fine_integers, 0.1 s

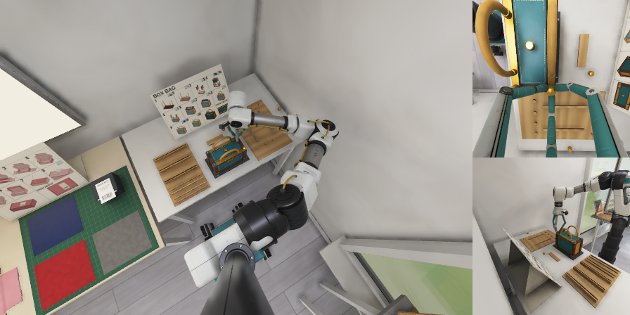R 461 -287 144, -1 1 -100, 87 -49 -1, 13, tips 0 -14 199, 12 7 199, -10 7 198. Base. Camera 32 -38 1118, 31 -18 -93, -50 -87 0
46132,-28680,14437,-27031,-15816,7,1344,0,-1411,19875,1162,651,19860,-980,680,19833,0,0,0

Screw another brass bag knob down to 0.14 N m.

46130,-28617,14503,-27424,-15253,-60,0,0,-180,19466,-341,59,19267,-61,-865,19235,-7,-2,-1
